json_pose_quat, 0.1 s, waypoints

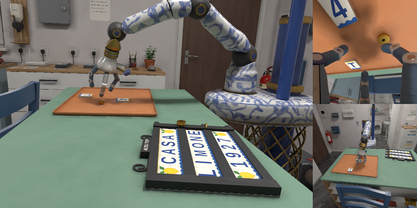R 700 37 63, 26 -22 -94, 80 60 9, 75, tips 0 -46 147, 41 22 147, -39 22 147. Base. Camera 593 1081 259, -12 -96 -24, -99 12 4
{"arm": {"position": [0.700, 0.037, 0.063], "rotation": [0.169, 0.448, 0.877, -0.036], "gripper": 0.075, "thumb": [0.000, -0.046, 0.147], "index": [0.041, 0.022, 0.147], "middle": [-0.039, 0.022, 0.147]}, "base": [0.000, 0.000, 0.000]}

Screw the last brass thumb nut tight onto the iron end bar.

{"arm": {"position": [0.699, 0.046, 0.061], "rotation": [0.131, 0.352, 0.926, -0.041], "gripper": 0.053, "thumb": [0.000, -0.033, 0.147], "index": [0.029, 0.017, 0.147], "middle": [-0.029, 0.017, 0.147]}}
